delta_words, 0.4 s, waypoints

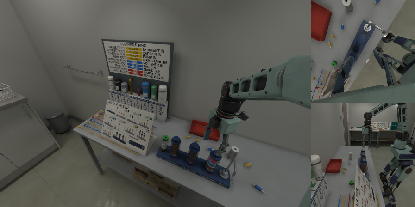R 272 463 356, 0 100 0, 31 0 -95, 77. Base. Camera 740, 0 55 84, 100 0 0

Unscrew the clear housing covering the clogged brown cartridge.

R left 67 away 50 cw 49 close 20 B500500500
